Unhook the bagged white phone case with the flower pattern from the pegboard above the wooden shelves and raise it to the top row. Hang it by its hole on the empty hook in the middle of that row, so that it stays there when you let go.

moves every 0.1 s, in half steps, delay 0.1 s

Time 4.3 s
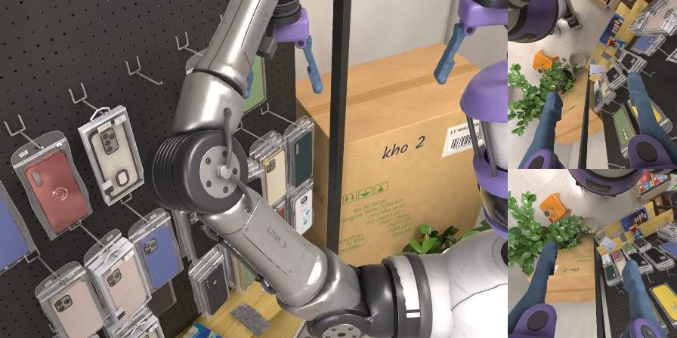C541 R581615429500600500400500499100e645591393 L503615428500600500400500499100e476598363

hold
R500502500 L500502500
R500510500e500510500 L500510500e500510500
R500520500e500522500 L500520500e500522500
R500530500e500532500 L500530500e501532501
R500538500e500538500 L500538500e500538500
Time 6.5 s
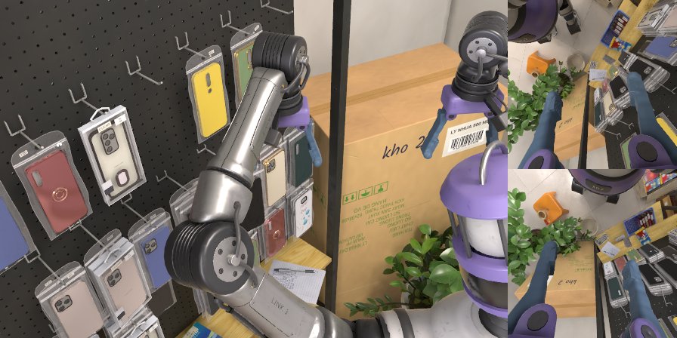C541 R581655429500600500400500499100e646629393 L503655428500600500400500499100e475637362

R500538500e500540500 L500538500e501540501
R500540500e500540500 L500538500e501540501
R500538500e499540499 L500538500e501540501
R500540500e500540500 L500540500e500540500
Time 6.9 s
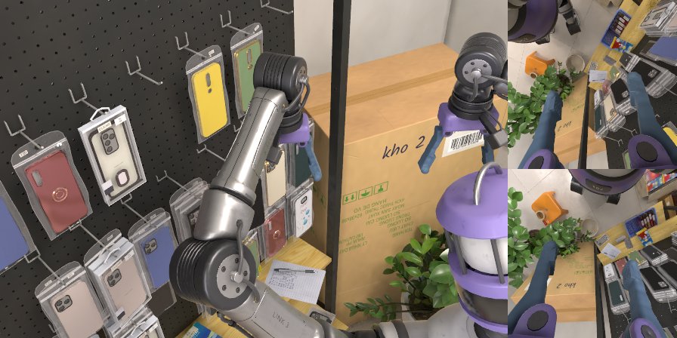C541 R581664429500600500400500499100e646638393 L503664428500600500400500499100e475646362

R500538500e499540501 L500538500e503538500
R500530500e494540500 L500530500e505536503
R500518500e493530498 L500520500e505528503
R500508500e497514500 L500510500
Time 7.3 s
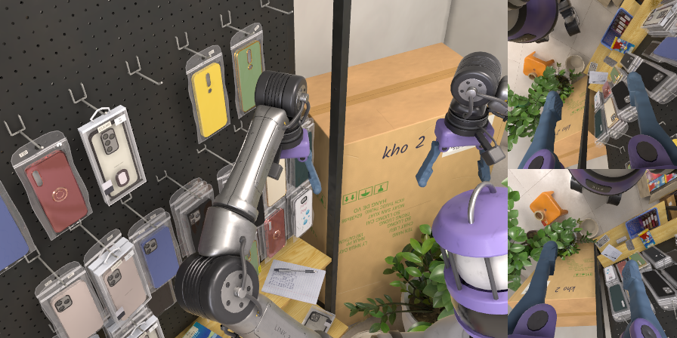C541 R581672429500600500400500499100e646647393 L503672428500600500400500499100e476654363

hold
hold
hold
L511514482495496491500
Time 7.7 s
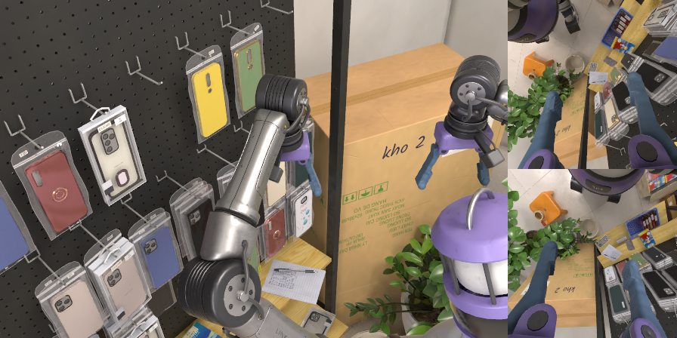C541 R581673429500600500400500499100e645649393 L503673428500600500400500499100e476656363

L522528462487490482500e465524491
L530540444480484472500e441542497
L536548435474478465500e437550487
L535552437469476463500
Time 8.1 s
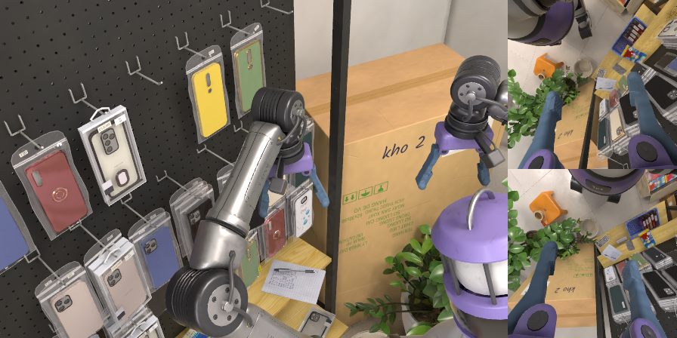C541 R581673429500600500400500499100e645649393 L508678421513599492401512491100e469661361

L533550444466476466500
L529546455468474467500
L526542463468472467500
L521538470466472468500
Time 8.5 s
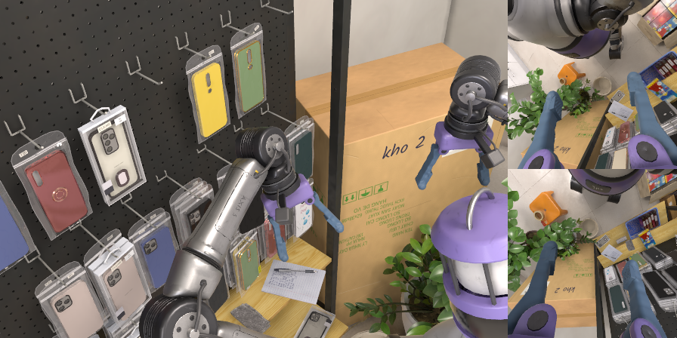C541 R581673429500600500400500499100e645649393 L515689408541588475411532468100e458672356

L518534476466474468500e458558486
L517528482466474468500e461562487
L515524489468474467500e462570491
L513520494466476466500e461580492
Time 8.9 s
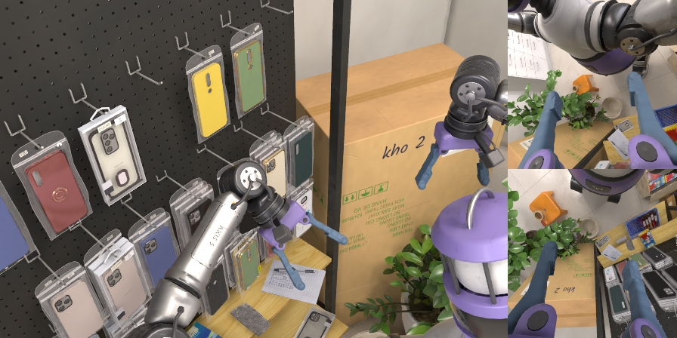C541 R581673429500600500400500499100e646649393 L519697403566567466429540442100e449685353

L510514496468478464500e465584491
L509510498469480463500e477574483
L507506499471484462500e492544470
L506502500470488460500
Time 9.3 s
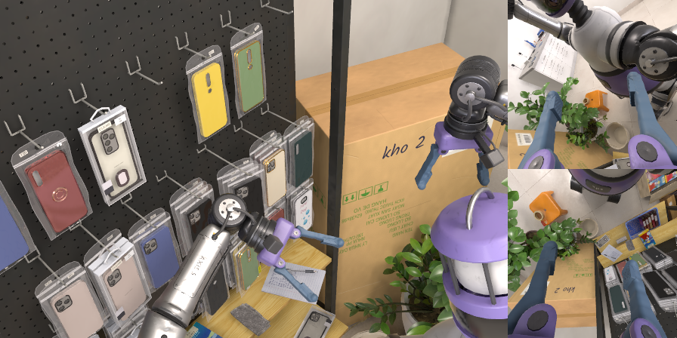C541 R581673429500600500400500499100e645649393 L522700402587537466453539421100e441702350

L506502500471492459500
L503502500473500457500
L501500501474506456500
L500502503475516458500
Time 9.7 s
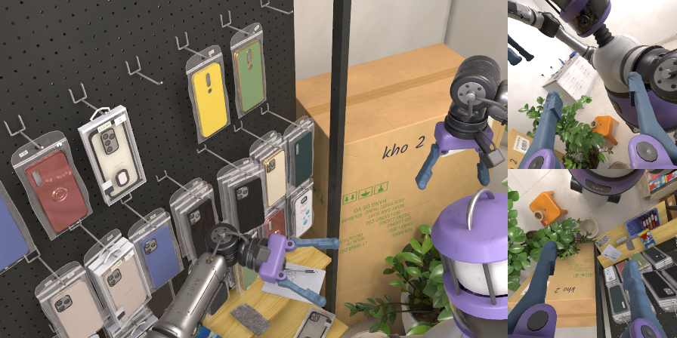C541 R581673429500600500400500499100e645649393 L523700401594500467469533411100e441706345

L500506503477524462500
L503510506478532469500
L504514510480540475500
L505518514483544481500
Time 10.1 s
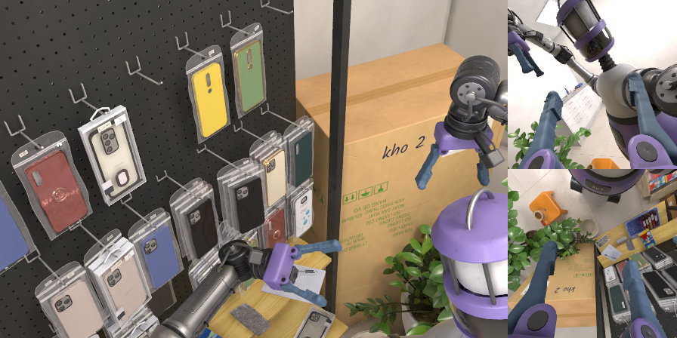C541 R581673429500600500400500499100e645649393 L523701402583466455462526411100e437716358

L506520519484546485500
L506522522485548489500
L507524523488550492500
L508526527488550495500
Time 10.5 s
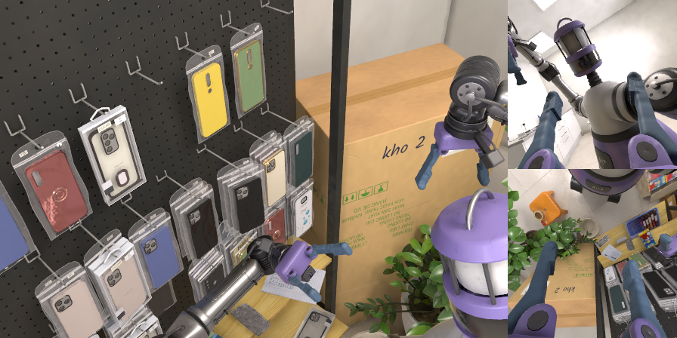C541 R581673429500600500400500499100e645649393 L524706406557450435436522427100e440742382

L508526530489550497500
L507526532490552498500
L505528533492552500500
L505528536492550500500
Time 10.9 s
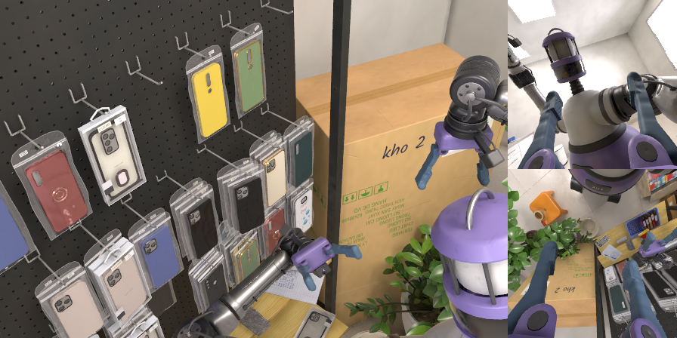C541 R581673429500600500400500499100e645649393 L526712413527443423412519456100e453759402

L504528537493550498500
L503528540493552498500
L503526540494552500500e571532544
L502524538496548498500e590566519
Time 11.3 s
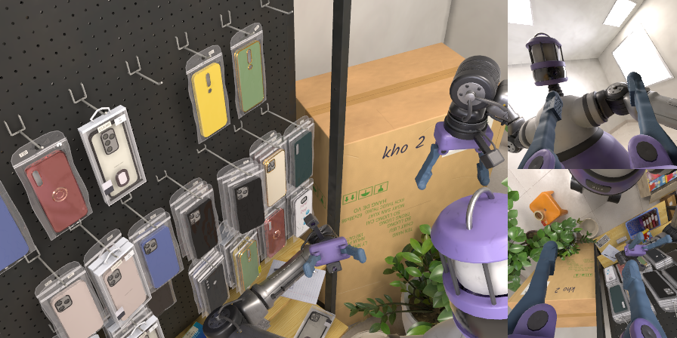C541 R581673429500600500400500499100e645649393 L527718421495438422402518492100e468767415

L502524538497544497500e614600492
L501526540497544497500e630604477
L499526541499544496500e630586472
L498528545497548494500e626562470
